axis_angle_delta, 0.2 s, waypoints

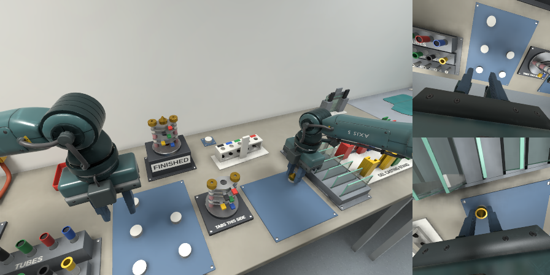R 549 -290 21, 0 0 -100, -94 -35 0, 25. L 338 172 157, 0 0 -100, 35 -94 0, 36. Base. Head 0 37. Camera 116 0 504, 80 0 -60, -1 -100 0

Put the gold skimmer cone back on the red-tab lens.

right position: 0.0 0.0 0.2; gripper: 2.2
base: 0.0 0.0 0.0
